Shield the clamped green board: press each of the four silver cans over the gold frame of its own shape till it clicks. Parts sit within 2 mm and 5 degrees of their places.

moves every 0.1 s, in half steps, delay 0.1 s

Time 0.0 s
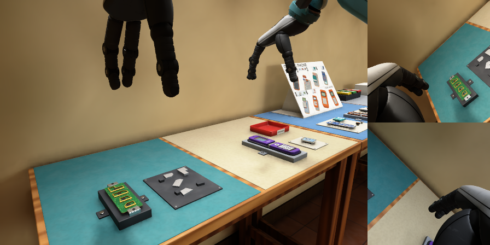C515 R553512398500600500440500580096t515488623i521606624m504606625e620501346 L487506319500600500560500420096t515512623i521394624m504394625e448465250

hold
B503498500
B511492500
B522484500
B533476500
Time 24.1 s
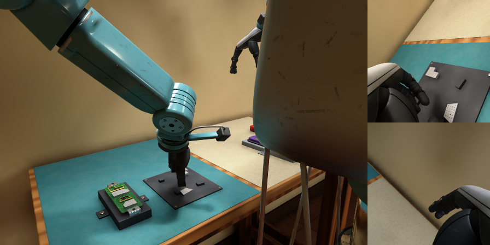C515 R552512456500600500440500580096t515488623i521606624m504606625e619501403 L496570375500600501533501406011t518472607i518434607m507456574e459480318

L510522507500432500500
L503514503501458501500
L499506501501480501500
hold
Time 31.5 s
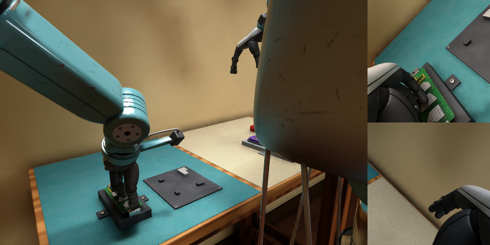C515 R552512456500600500440500580096t515488623i521606624m504606625e619501403 L468570358505600492555491417029t516482608i515420611m506457574e446470298

L531476548501498501500t500499499i500497500e509494544
L547480571503498503500t500497499i501508497e521506569
L557486589503498503500i502511497e533516582
L561494594506498503500i501508497e543522583
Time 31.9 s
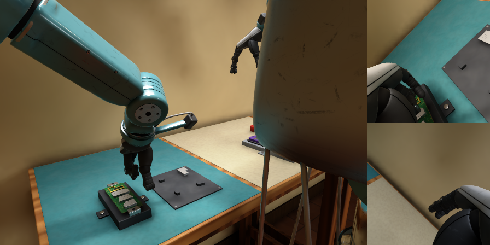C515 R552512456500600500440500580096t515488623i521606624m504606625e619501403 L477566371504600494556493417027t516481607i516421609m506457574e450471310

L562500592506496503500i501504499e551524581
L562504592506496503500e560526578
L560514592506498503500i500501500e567530571
L556526585506498503500e575534564
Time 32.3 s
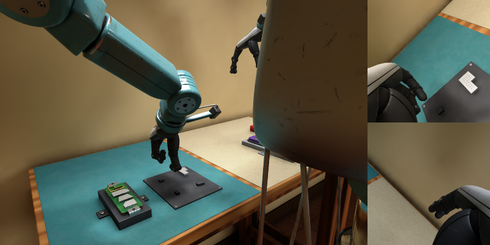C515 R552512456500600500440500580096t515488623i521606624m504606625e619501403 L490567391502600498558497418025t516481607i517425608m506457574e463476327

L543532566504498504500
L527532538
L511524514
L501512504503500500500
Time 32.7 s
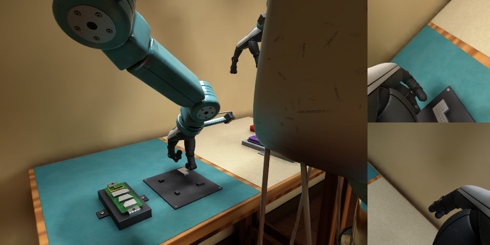C515 R552512456500600500440500580096t515488623i521606624m504606625e619501403 L497573400500600499559499419025t516481606i516426608m506457574e474482334

hold
hold
hold
L500512497
L500522497
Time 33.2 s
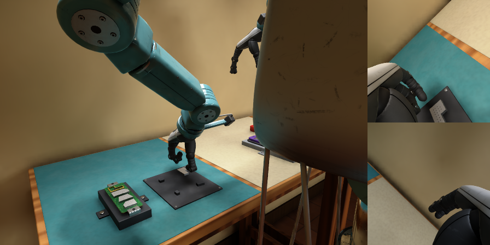C515 R552512456500600500440500580096t515488623i521606624m504606625e619501403 L496573400500600500559500419025t516481606i516426608m506457574e474483333

L501522499
L499516501
hold
L500502500
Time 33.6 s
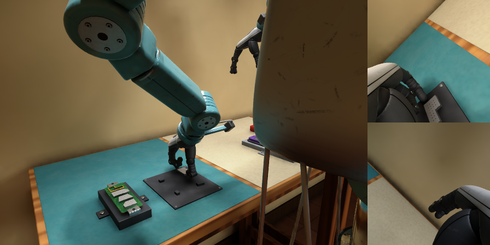C515 R552512456500600500440500580096t515488623i521606624m504606625e619501403 L496578400500600500559500419025t516481606i516426608m506457574e476485333

hold
hold
Lt500498500i500503500
Lt501496500i501505500
hold
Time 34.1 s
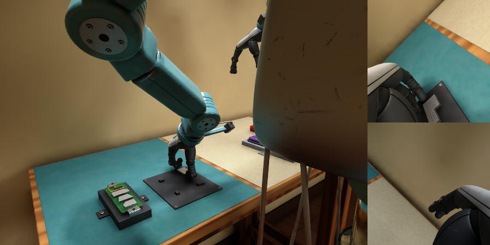C515 R552512456500600500440500580096t515488623i521606624m504606625e619501403 L496578400500600500559500419022t516479607i517428608m506457574e476485333

Li501505500
Li500505500
Lt499503500i500501500
Lt499500499i500502499m500500499
Lt499498499m500500497
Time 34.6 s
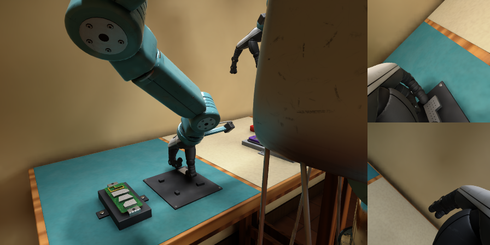C515 R552512456500600500440500580096t515488623i521606624m504606625e619501403 L496577400500600500559500419020t517479607i517432608m506457574e476485333

Lt500496499i500504499
Li501504499m500500497
L500502500t501496499i501506498m500500497
Lm500500497
